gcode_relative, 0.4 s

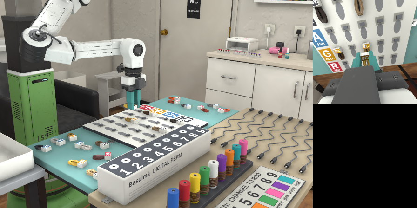R 649 10 82, 0 1 -100, 1 -100 -1, 24. Base. Camera 1502 -888 494, -60 73 -31, 77 64 2

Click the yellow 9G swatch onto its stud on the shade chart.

G91 G1 X7.9 Y-85.6 Z-16.9 A-0.6 B-0.2 C-0.5 S0.0
